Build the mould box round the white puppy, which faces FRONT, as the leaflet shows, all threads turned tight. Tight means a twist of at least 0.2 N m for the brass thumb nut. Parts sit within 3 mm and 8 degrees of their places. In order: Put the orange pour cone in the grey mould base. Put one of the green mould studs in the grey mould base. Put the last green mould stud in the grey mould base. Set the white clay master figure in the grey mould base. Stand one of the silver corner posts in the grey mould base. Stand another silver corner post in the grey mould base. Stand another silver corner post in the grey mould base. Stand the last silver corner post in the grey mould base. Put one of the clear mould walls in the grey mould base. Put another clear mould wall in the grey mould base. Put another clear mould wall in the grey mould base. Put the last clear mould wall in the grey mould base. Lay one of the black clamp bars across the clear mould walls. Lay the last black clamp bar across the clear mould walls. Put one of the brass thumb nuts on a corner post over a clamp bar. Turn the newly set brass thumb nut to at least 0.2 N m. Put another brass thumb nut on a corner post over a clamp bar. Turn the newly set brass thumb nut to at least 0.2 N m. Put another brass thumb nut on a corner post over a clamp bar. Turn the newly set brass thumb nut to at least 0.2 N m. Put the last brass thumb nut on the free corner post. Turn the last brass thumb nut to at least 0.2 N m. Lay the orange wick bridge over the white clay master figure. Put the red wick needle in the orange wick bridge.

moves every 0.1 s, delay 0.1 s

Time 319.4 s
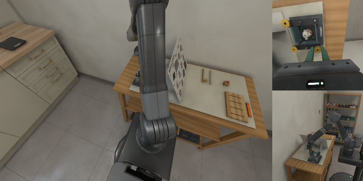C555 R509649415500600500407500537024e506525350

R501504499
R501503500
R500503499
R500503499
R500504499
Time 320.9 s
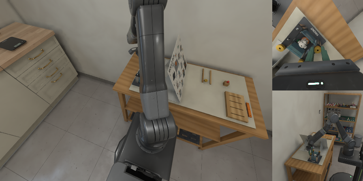C555 R509653415500600500458500591023e506527352

R500500499500555500500
R500500499500556500500
R500500499500556500500
R500500499500555500500
R500500499500555500500
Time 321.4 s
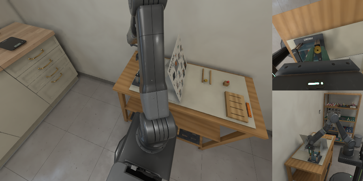C555 R509653415500600500558500581023e506527352

R500500499500555500500
R500500499500556500500
R500500499500556500500
R500500499500555500500
R500500499500555500500
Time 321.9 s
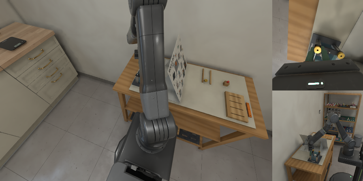C555 R509653415500600500600500491023e506527352

R500500499500556500500
R500500499500556500500
R500500499500555500500
R500500499500555500500
R500500499500555500500
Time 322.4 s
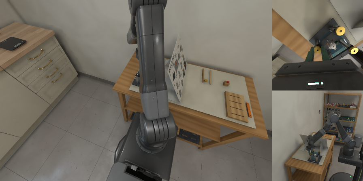C555 R509653415500600500532500405023e506527352

R500500499500555500500
R500500499500556500500
R500500499500556500500
R500500499500554500500
R500500499500544500500
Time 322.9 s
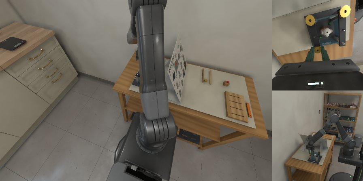C555 R509653415500600500434500425023e506527352

R500500499500529500510
R500500499500504500509
R500500499500480500500
R500500499500460500500
R500500499501447500500
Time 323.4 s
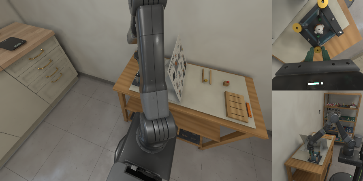C555 R509654415500600500420500440033e506527352

R501499499501442500500
R501499499500441500500
R501499499500441500500
R500499498500442500500
R500499498500442500500
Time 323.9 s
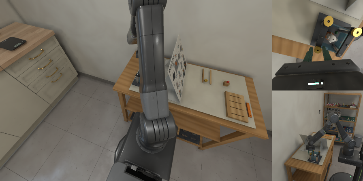C555 R509654415500600500524500403032e506527352

R500499499500441500500
R501499499500441500500
R501499499500442500500
R501499499500442500500
R500499499500441500500
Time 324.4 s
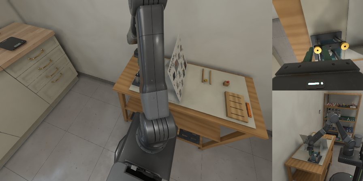C555 R509654415500600500595500467032e506527352

R500499498500441500500
R500499498500441500500
R501499499500442500500
R501499499501442500500
R500499499501441500500
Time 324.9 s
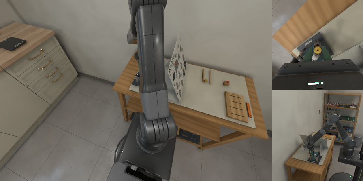C555 R509654415500600500571500570032e506527352

R500499499500441500500
R500500499500441500500
R501500498500442500500
R501499498501442500500
R500499499501441500500
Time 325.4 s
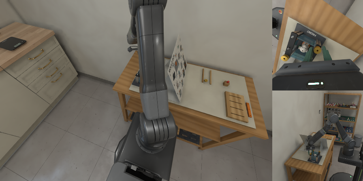C555 R509654415500600500469500595032e506527352

R500499499500441500500
R500499499500443500468
R501499499500454500500
R501499499500467500500
R501499499501482500500
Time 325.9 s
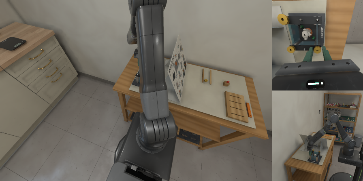C555 R509654415500600500403500522032e506527352

hold
R500499498
hold
R500499498500500500500
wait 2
R500499498500513500500
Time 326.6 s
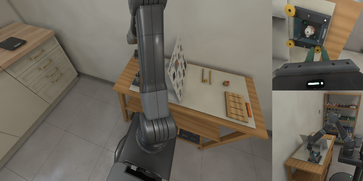C555 R509654415500600500400500506023e506527352

R500499498500527500500
R500499498500541500500
R500499498500553500500
R500499498500559500500
R500499498500560500500
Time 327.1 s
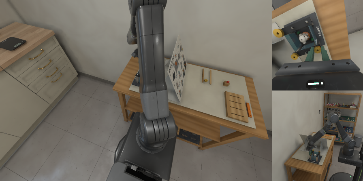C555 R509654415500600500427500568023e505527352

R500499498500559500500
R500499499500559500500
R500499499500560500500
R499499499500560500500
R499499499500559500500
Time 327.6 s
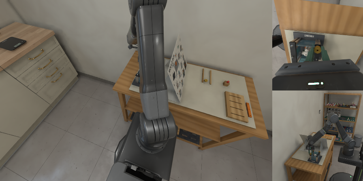C555 R510654415500600500529500596023e506527352

R499499499500558500500
R500499499501558500500
R500499499501559500500
R500499499500559500500
R500499500500559500500
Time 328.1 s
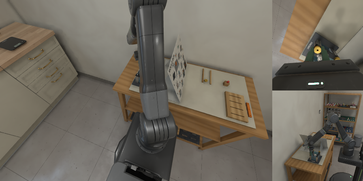C555 R509654415500600500599500517023e506527352

R500499500501559500500
R500499500501558500500
R500499500501558500500
R500499499501559500500
R501499499500559500500
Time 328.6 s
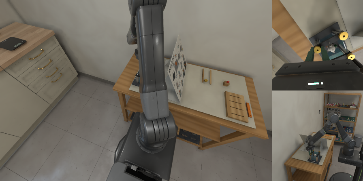C555 R509654415500600500559500419023e505527352

R501499499500559500500
R501499499501559500500
R501499499501558500500
R501499499500558500500
R501499499500557500500
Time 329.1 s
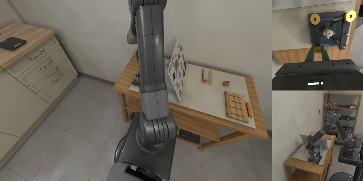C555 R509654415500600500455500411023e506527352

R501499499500547500500
R501499498500531500510
R501499498500505500509
R500499498500481500500
R500499498500460500500
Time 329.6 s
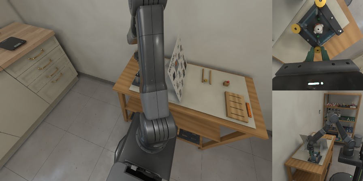C555 R509654415500600500420500440023e506527352

R501499498500447500500
R501499499501442500500
R500499499501441500500
R500499499500441500500
R500499499500442500500
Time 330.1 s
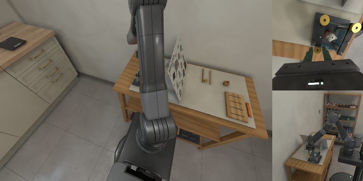C555 R509654415500600500514500401032e506527352

R501499499500442500500
R501499499500441500500
R500499499500441500500
R500499499500442500500
R500499498500442500500
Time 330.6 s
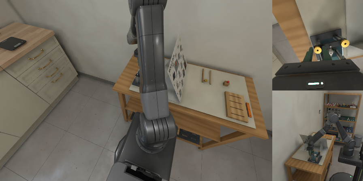C555 R509654415500600500595500467032e506527352

R501499498500441500500
R501499499500441500500
R501499499501441500500
R500499499501441500500
R500499499500442500500
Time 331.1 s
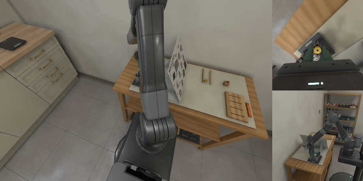C555 R509654415500600500578500562032e506527352

R500500499500442499500
R501500499500441500500
R501499498500441500500
R501499498500442500500
R500499499501442500500
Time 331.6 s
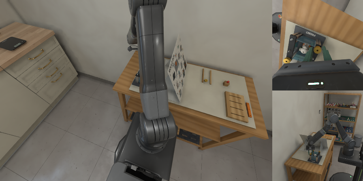C555 R509654415500600500480500598032e506527352

R500499499501441500500
R500498499500441500500
R500499499500443500468
R501499499500454500500
R501499498500467500500
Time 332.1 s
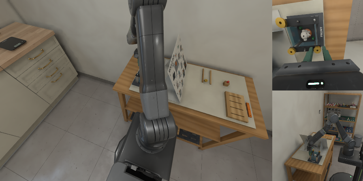C555 R509654415500600500403500522032e506527352

R500499498500482500500
hold
R500499499
hold
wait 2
R500499499500512500500
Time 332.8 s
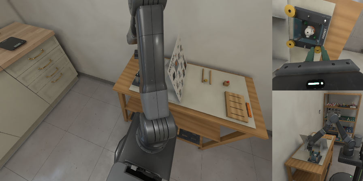C555 R509654415500600500400500507023e505527352

R500499499500527500500
R500499499500541500500
R500499499500552500500
R500499499501558500500
R500499499501559500500
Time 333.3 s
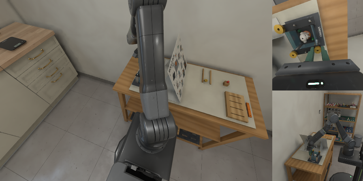C555 R509654415500600500420500560023e505527352

R500499499500558500500
R500499499500558500500
R500499499500559500500
R500499499500559500500
R500499499500559500500
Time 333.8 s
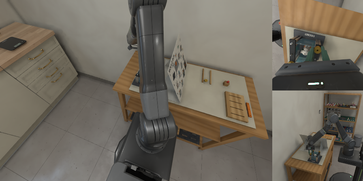C555 R509654415500600500518500598023e505527352

R500499499500559500500
R500499499501559500500
R500499499501559500500
R500499499500558500500
R500499499500558500500
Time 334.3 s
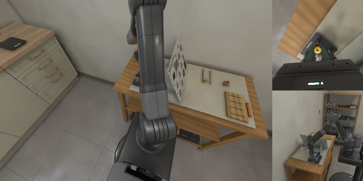C555 R509654415500600500596500527023e505527352

R500499499500559500500
R500499499500559500500
R500499499500559500500
R500499499500559500500
R500499499500558500500
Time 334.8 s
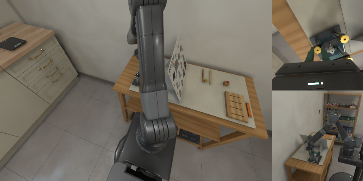C555 R509654415500600500567500426023e506527352

R500499499500558500500
R500499499500559500500
R500499499500559500500
R500499499500559500500
R500499499500557500500
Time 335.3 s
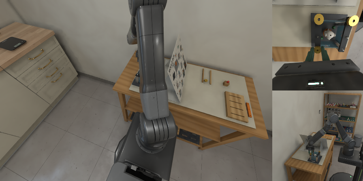C555 R509654415500600500454500411023e506527352

R500499499500546500500
R500499499500531500510
R500499499500506500509
R500499499500481500500
R500499499500460500500
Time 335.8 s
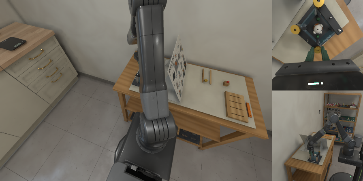C555 R509654415500600500414500449023e506527352

R500499499500447500500
R501500498500442500500
R501500498500441500500
R501499499500441500500
R500499499500442500500
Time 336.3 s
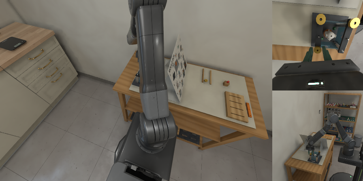C555 R509654415500600500502500400032e506527352

R500499498500442500500
R500499498500441500500
R501499499500441500500
R501499499500441500500
R501499499500442500500
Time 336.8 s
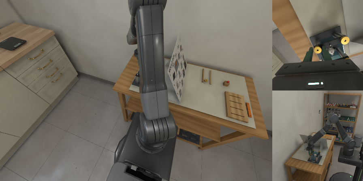C555 R509654415500600500585500448032e505527352

R500499499500442500500
R500499499500441500500
R500499499500441500500
R501499498500441500500
R501499498500442500500
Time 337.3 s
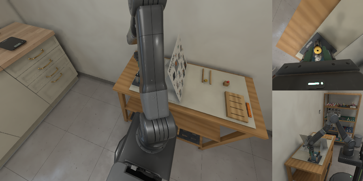C555 R509654415500600500585500553032e505527352

R501499499500442500500
R500499499500441500500
R500499499500441500500
R500499499500441500500
R501499499500442500500
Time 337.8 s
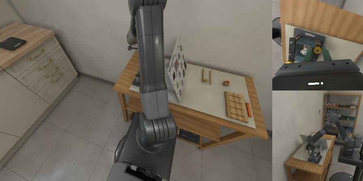C555 R509654415500600500491500600032e505527352

R501499498500442500500
R500499498501441501500
R500499499501443501468
R501499499500454500500
R501499499500467500500
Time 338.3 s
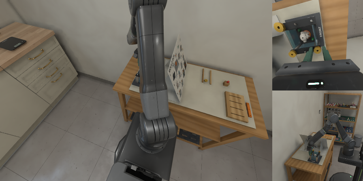C555 R509654415500600500407500537032e506527352

R500499499500482500500
hold
hold
hold
hold
R500499499500512500500
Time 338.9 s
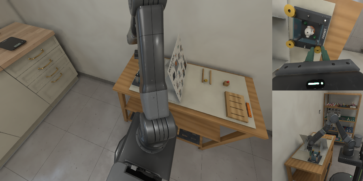C555 R509654415500600500400500507024e506527352

R500499499500526500500
R500499498500541500500
R500499498500553500500
R500499498500558500500
R500499499500558500500
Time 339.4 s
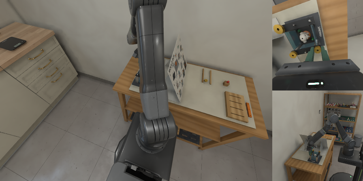C555 R509654415500600500420500560023e506527352

R500499499500558500500
R500499499500559500500
R500499499500559500500
R500499499500559500500
R500499499500559500500
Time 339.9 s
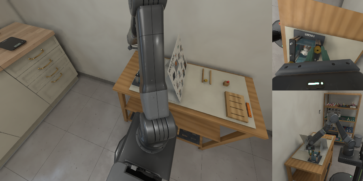C555 R509654415500600500518500598023e506527352

R500499499500558500500
R500499499500558500500
R500499499500559500500
R500499499500559500500
R500499499500559500500
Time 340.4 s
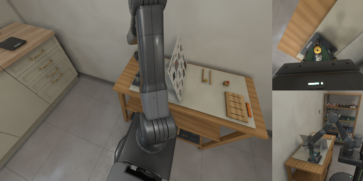C555 R509654415500600500599500517023e506527352

R500499499500559500500
R500499499500559500500
R500499499500558500500
R500499499500558500500
R500499499500559500500
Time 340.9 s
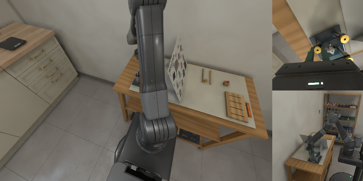C555 R509654415500600500568500426023e505527352

R501499499500559500500
R501499499500559500500
R501499499500559500500
R501499499500558500500
R500499499500556500500
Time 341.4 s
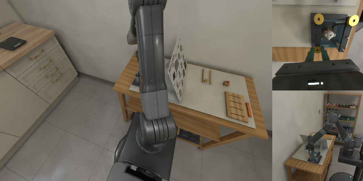C555 R509654415500600500464500407023e506527353

R500499499500547500500
R500499499500532500510
R500499499500506500509
R500499499500482500500
R501499499500463500500
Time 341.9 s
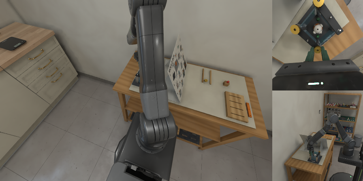C555 R509654415500600500416500445023e505527353

R501499498500450500500
R500499498500446500500
R500499499500445500500
R501499499500445500500
R501500498500445500500
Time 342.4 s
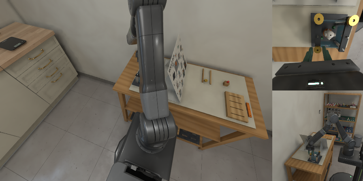C555 R509654415500600500495500400032e505527353

R500499498500445500500
R500499499500445500500
R501499499500445500500
R501499499500445500500
R500499499500445500500
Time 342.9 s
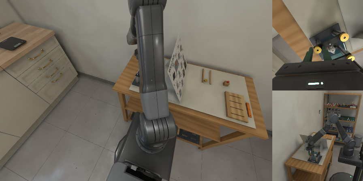C555 R509654415500600500584500445032e505527352

R500499499500445500500
R500499499500445500500
R501499498500445500500
R501499498500445500500
R500499499500445500500
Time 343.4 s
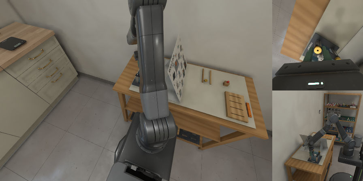C555 R509654415500600500594500535032e505527352

R500499499500445500500
R500500499500445500500
R501499499500445500500
R501499499500445500500
R501499498500445500500
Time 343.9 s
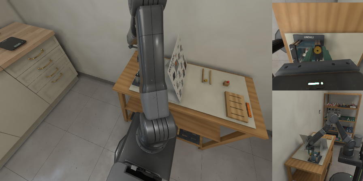C555 R509654415500600500517500599032e506527353

R500499498501445500500
R500499499501445500500
R500499499500447500468
R501499499500457500500
R501499499500469500500
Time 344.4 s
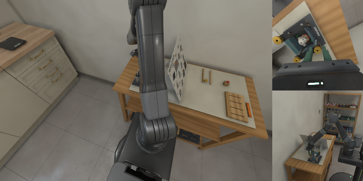C555 R509654415500600500424500565032e505527353

R500499499500483500500
hold
hold
hold
hold
R500499499501512500500
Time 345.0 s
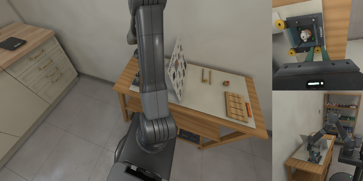C555 R509654415500600500409500541025e505527353

R500499499501526500500
R500499499500540500500
R500499499500551500500
R500499499500556500500
R500499499500557500500
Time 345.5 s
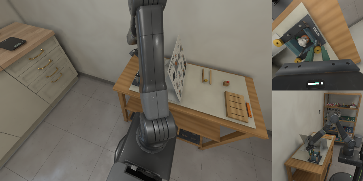C555 R509654415500600500445500583025e505527353

R500499499500557500500
R500499499500557500500
R500499499500557500500
R500499499500557500500
R500499499500557500500
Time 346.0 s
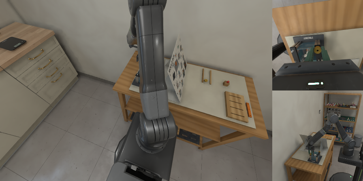C555 R509654415500600500556500583025e505527353

R500499499501557500500
R500499499501557500500
R500499499500557500500
R500499499500557500500
R500499499500557500500
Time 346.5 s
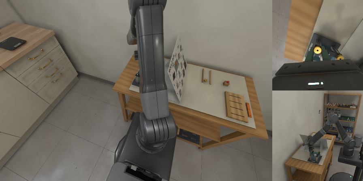C555 R509654415500600500600500500025e505527353

R500499499501557500500
R500499499501557500500
R500499499500557500500
R500498499500557501500
R500499499501558500500
